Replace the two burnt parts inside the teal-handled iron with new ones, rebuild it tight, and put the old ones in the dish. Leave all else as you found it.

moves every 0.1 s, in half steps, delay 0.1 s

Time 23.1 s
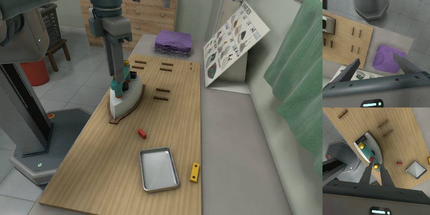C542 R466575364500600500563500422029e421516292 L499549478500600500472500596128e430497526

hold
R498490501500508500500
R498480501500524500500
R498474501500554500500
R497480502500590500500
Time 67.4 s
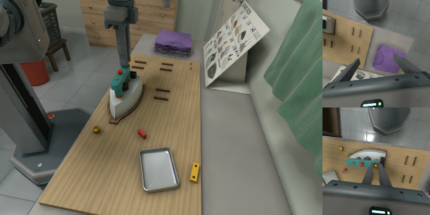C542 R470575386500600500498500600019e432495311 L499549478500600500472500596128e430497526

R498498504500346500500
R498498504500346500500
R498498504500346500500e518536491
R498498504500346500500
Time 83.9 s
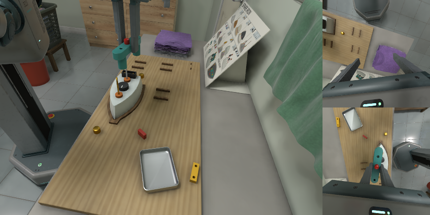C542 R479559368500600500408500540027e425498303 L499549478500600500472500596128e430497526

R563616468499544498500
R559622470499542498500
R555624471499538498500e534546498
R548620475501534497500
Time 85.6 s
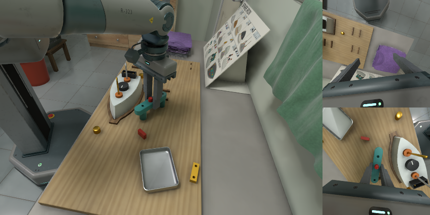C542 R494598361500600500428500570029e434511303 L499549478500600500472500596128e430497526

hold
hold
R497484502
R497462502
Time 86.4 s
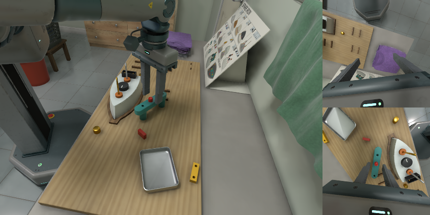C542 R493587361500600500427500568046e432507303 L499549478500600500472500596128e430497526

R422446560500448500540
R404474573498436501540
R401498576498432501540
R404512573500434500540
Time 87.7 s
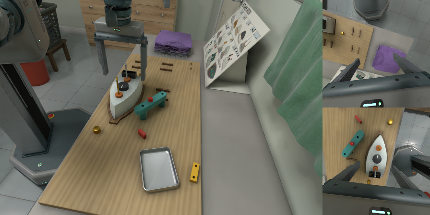C542 R469585380500600500401500516120e432503305 L499549478500600500472500596128e430497526

R497538502
R496562500e520524502
R498572501e524532501
R497564499
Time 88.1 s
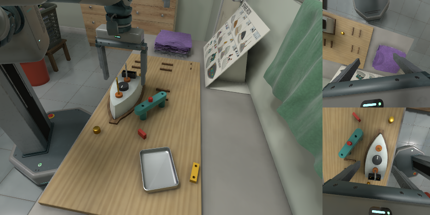C542 R469593380500600500401500516120e434506305 L499549478500600500472500596128e430497526

R497550502
R497528502
hold
hold
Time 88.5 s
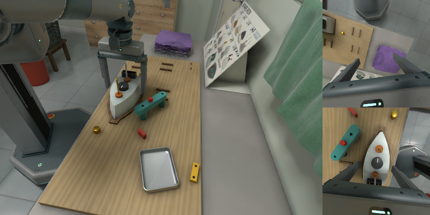C542 R469599380500600500401500516120e436508305 L499549478500600500472500596128e430497526

R497500499500500500460
R497500499500500500460
R498500501500500500460
R498498501500500500460
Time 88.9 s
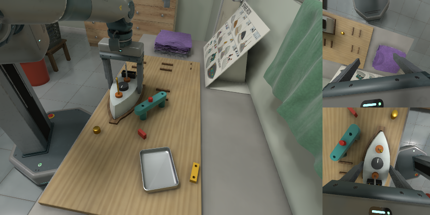C542 R469599380500600500401500516095e436509305 L499549478500600500472500596128e430497526

R498498501500500500490
R498498501500500500490
R498498501500500500490
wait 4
R498472501
R498442501
R498402501
R497374502e472458501
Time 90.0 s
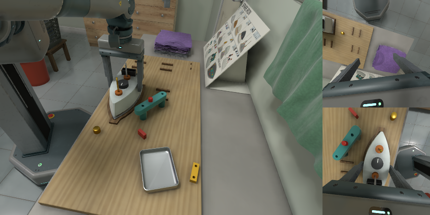C542 R469593380500600500401500516095e434506305 L499549478500600500472500596128e430497526

R497360502e472454504
R497360502e473452510
R498378504e479456511
R503402505
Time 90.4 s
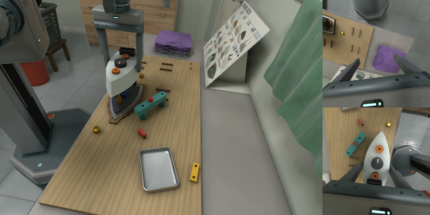C542 R469572380500600500401500516095e429499305 L499549478500600500472500596128e430497526

R528440518
R557472531
R590498546
R610514556
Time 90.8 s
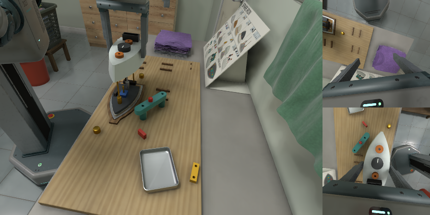C542 R476565384499600500401499516095e432493311 L499549478500600500472500596128e430497526

R622522563e583486592
R624528564e586498597
R626532563
R625536561
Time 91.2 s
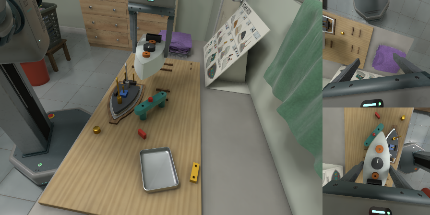C542 R495569393499600500401499516095e445491326 L499549478500600500472500596128e430497526

R623540562
R622546563
R618554561500502496500
R610564556
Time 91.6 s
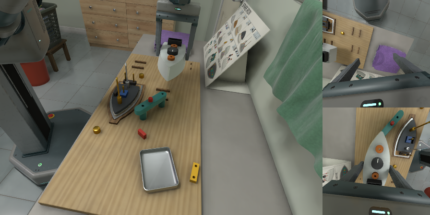C542 R515576403499600500401499516095e457495342 L499549478500600500472500596128e430497526

R586580543
R556594529
R527594514
R510584505
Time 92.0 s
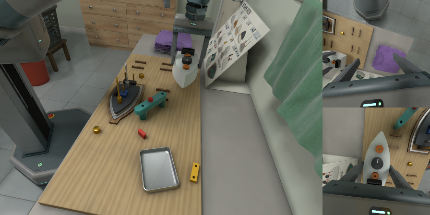C542 R526590409500600500401500516095e465503352 L499549478500600500472500596128e430497526

R501562502
R498546501500500500500
R498530501
R498522501
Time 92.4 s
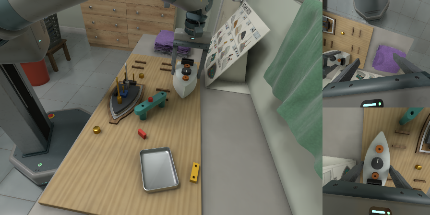C542 R527600409500600500401500516095e467507352 L499549478500600500472500596128e430496526

R498512501
R497504499
hold
hold
R497500499500500500525
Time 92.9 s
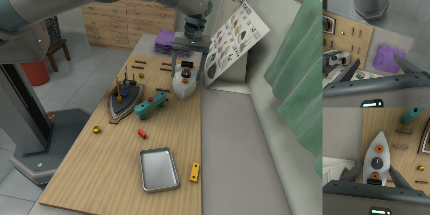C542 R527601409500600500401500516095e468508352 L499549478500600500472500596128e430497526

hold
hold
hold
R497482502
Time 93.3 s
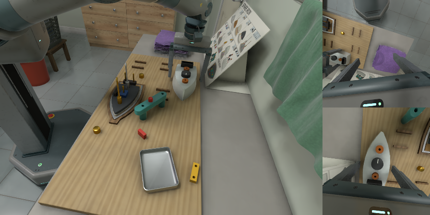C542 R527602409500600500401500516120e468508352 L499549478500600500472500596128e430497526

R497458502
R497424502
R497398502
R481386493500512500500
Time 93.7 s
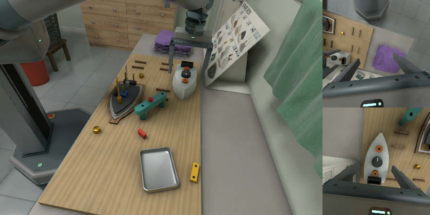C542 R527593409500600500401500516120e466504352 L499549478500600500472500596128e430497526

R454390479500530500500
R424402465500550500460
R401416453500564500460
R387428447500574500460
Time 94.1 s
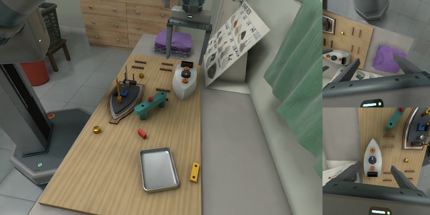C542 R518577404501600500407500537084e458494345 L499549478500600500472500596128e430497526

R380438443498580501460
R376448440498582501467e418454421
R373454440499584503500
R373460440499584503500
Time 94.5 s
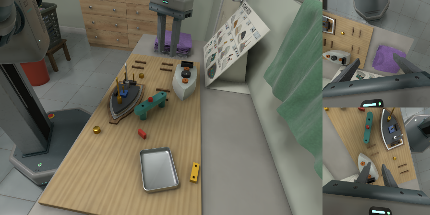C542 R500568395501600500431501572042e444485332 L499549478500600500472500596128e430496526

R370466439501586502500
R369476437499588503500
R367486437499588503500
R370506439499586503500
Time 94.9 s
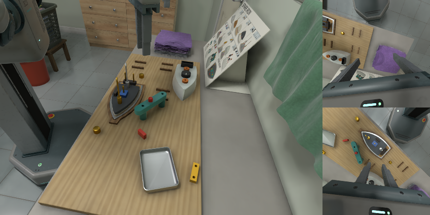C542 R480564385501600500471500596042e427481319 L499549478500600500472500596128e430497526

R376528440499582503500
R398560453499568503500
R430594466498548501500
R461618482498526501500e521538480
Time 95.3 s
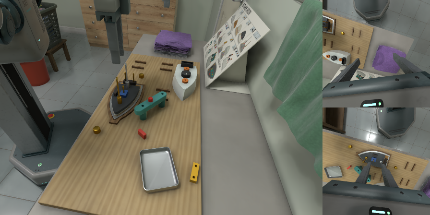C542 R463571377501600500510500599042e416482309 L499549478500600500472500596128e430497526

R481626493
R492614498
R494588501
R494556501502500499500
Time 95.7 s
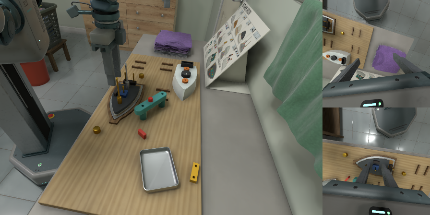C542 R461590376500600499515501599042e422488309 L499549478500600500472500596128e430497526

R497528502
hold
R498502501
hold
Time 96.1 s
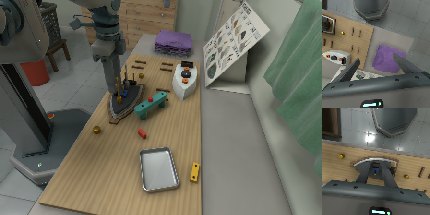C542 R461594376500600500515500599042e424489309 L499549478500600500472500596128e430497526

hold
R498512501
R497524502
R497532502
R497530502
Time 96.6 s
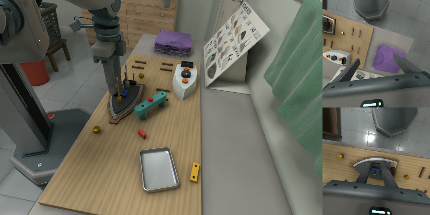C542 R461597376500600500515500599042e426490309 L499549478500600500472500596128e430497526

R498518501
hold
hold
R498498501500500500460
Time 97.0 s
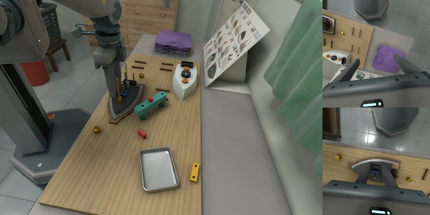C542 R461600376500600500515500599042e427491309 L499549478500600500472500596128e430497526

R498500501500500500460
R498500501500500500463
hold
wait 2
R498472501
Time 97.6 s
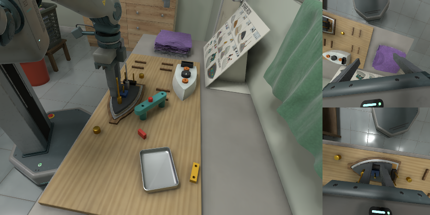C542 R461600376500600500515500599028e427491309 L499549478500600500472500596128e430497526

R498440501
R498398501
R499372498
R500360486
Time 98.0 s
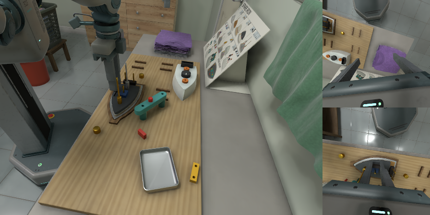C542 R461588376500600500515500599028e421487308 L499549478500600500472500596128e430497526

R508362467
R518390435e445514461
R528426405e455542446
R535476382e467570436
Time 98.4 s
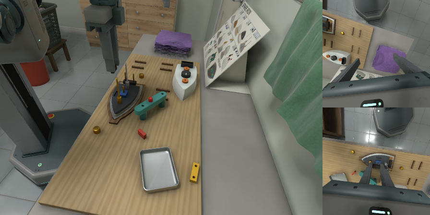C542 R464569368500600501515499599028e410488302 L499549478500600500472500596128e430497526

R540516371e476586435
R540550371e485598438
R539572377e490604443
R536586384e493608448
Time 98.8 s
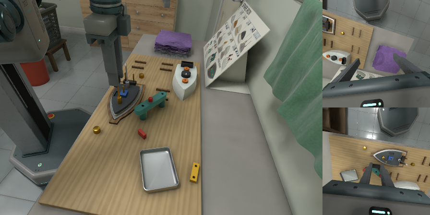C542 R471574348500600502515499599028e406503291 L499549478500600500472500596128e430497526

R535596389
R531602394
R529606402
R523598422
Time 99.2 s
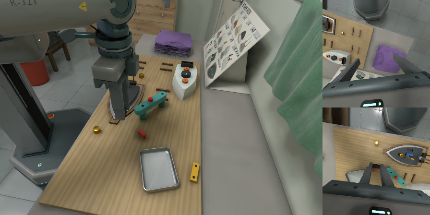C542 R476589331500600502515499599028e404519284 L499549478500600500472500596128e430497526

R514586447
R507566470
R500548486
R499534494
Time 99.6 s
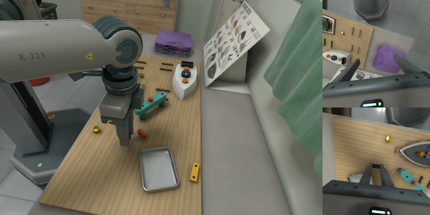C542 R478601325500600500515500599028e404524283 L499549478500600500472500596128e430497526

R497526499
hold
hold
hold
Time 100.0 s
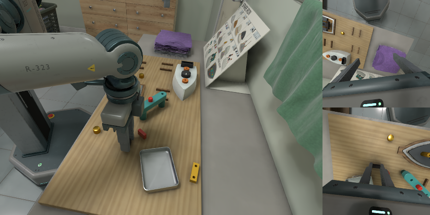C542 R478604324500600500515500599028e405526283 L499549478500600500472500596128e430497526

hold
R497500499500502500513
hold
hold
hold
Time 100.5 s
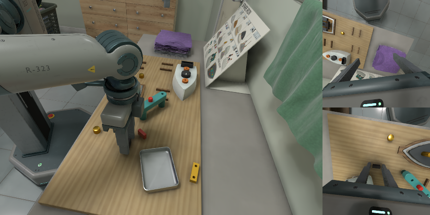C542 R478604324500600500516500599041e405526283 L499549478500600500472500596128e430497526

R497486502
R497464502
R501444506500486500500
R509430515500462500500e518504506
R520440525500436500500e534510509
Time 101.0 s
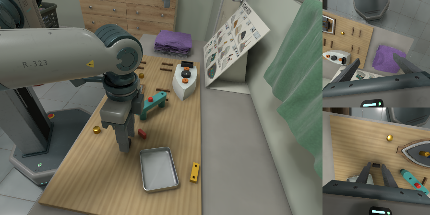C542 R479599325500600500513500599041e405525283 L499549478500600500472500596128e430497526

R528462534500412500500e543496516
R533488538500398500500e549482522
R534510540500392500500
R530522538499402498500
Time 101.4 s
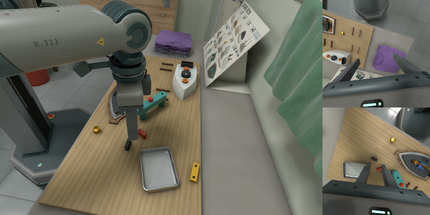C542 R483594329500600500468500595041e412523286 L499549478500600500472500596128e430497526

R523526530499424498500
R515522521501450497500
R507512512502474499500
hold
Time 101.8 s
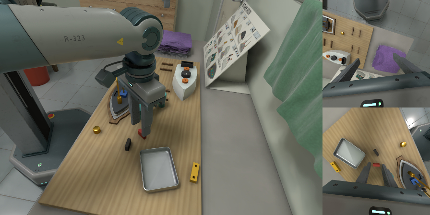C542 R487598334500600499433500574041e416520289 L499549478500600500472500596128e430497526

hold
hold
hold
R496512500
R496526500500498500500
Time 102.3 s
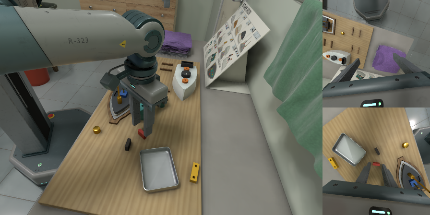C542 R488598334500600500431500572041e416520289 L499549478500600500472500596128e430497526

R496534500
R498530501
R498518501
hold
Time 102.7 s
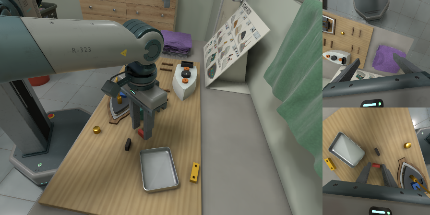C542 R488604334500600500430500572041e417522289 L499549478500600500472500596128e430497526

hold
R497498499499500498460
R497498499499500498460
R497498499500500500467
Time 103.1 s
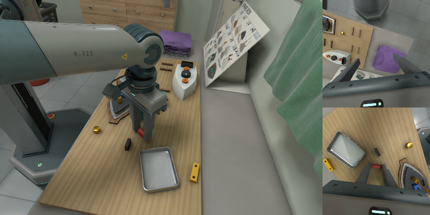C542 R488604334500600500430500572029e417522288 L499549478500600500472500596128e430497526

R497498502500500500500
hold
hold
hold
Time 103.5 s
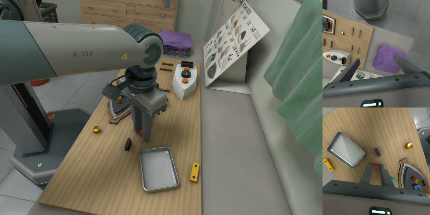C542 R488604334500600500430500572028e417522288 L499549478500600500472500596128e430497526

R497468499
R495436503500502500500
R488398515500510500500
R478376533500520500500
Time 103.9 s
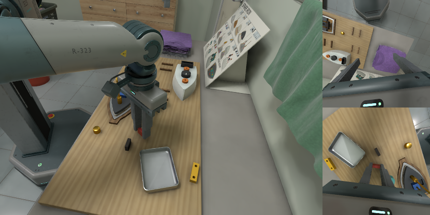C542 R488599334500600500431500572028e416520289 L499549478500600500472500596128e430497526

R462372556500534500500
R450380576500546500500
R438394593500558500500
R432408603501566502500
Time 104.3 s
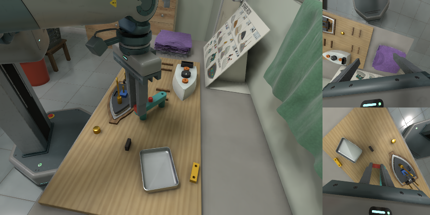C542 R482580343501600500445501583028e414507292 L499549478500600500472500596128e430497526

R426422612501572502500
R421438619501576502500
R419466623501578502500
R419498621503578501500
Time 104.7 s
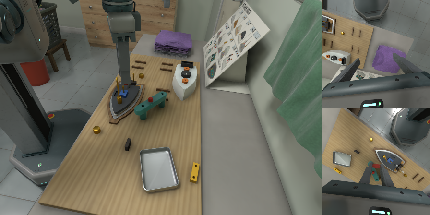C542 R471568360501600499480501598028e412489302 L499549478500600500472500596128e430497526

R435548597503562501500e524444558
R455592568503544501500e542480542
R475624536503524501500
R487634517
